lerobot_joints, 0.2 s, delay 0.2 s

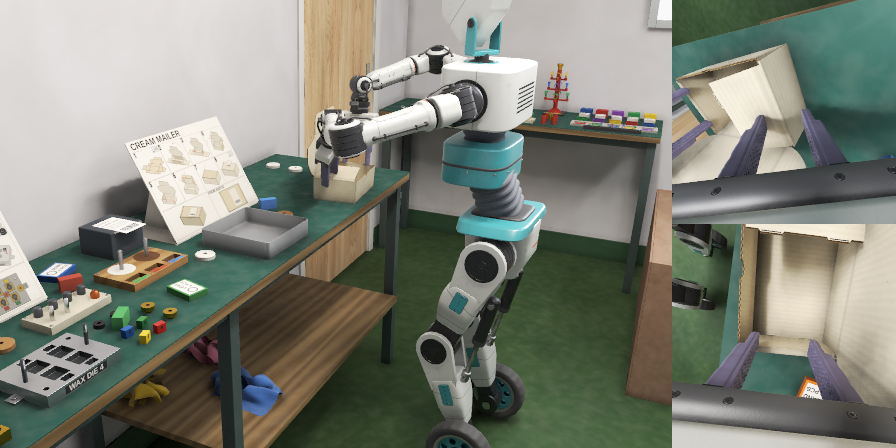R joints 99 25 -110 83 -75 71 -44, 515 -101 88, -1 10 -100, 99 14 0, 70. L joints 70 53 -81 110 77 -54 60, 499 111 85, 31 -48 -82, 3 87 -50, 51. Torso joints 373. Base. Camera -543 1942 696, 46 -82 -34, -87 -49 1
{"right_j1.pos": 99.3, "right_j2.pos": 24.7, "right_j3.pos": -110.2, "right_j4.pos": 82.6, "right_j5.pos": -75.1, "right_j6.pos": 71.0, "right_j7.pos": -44.0, "right_grip.pos": 55, "left_j1.pos": 70.2, "left_j2.pos": 52.5, "left_j3.pos": -80.6, "left_j4.pos": 110.4, "left_j5.pos": 77.0, "left_j6.pos": -53.6, "left_j7.pos": 60.2, "left_grip.pos": 40, "t1.pos": 373.2, "forward.pos": 0.0, "left.pos": 0.0, "turn_left.pos": 0.0}

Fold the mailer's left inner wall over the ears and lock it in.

{"right_j1.pos": 98.2, "right_j2.pos": 24.5, "right_j3.pos": -110.8, "right_j4.pos": 82.1, "right_j5.pos": -75.6, "right_j6.pos": 70.0, "right_j7.pos": -44.3, "right_grip.pos": 55, "left_j1.pos": 79.0, "left_j2.pos": 34.1, "left_j3.pos": -89.5, "left_j4.pos": 104.5, "left_j5.pos": 66.2, "left_j6.pos": -75.1, "left_j7.pos": 62.0, "left_grip.pos": 39, "t1.pos": 371.7, "forward.pos": -0.1, "left.pos": 0.0, "turn_left.pos": 0.0}
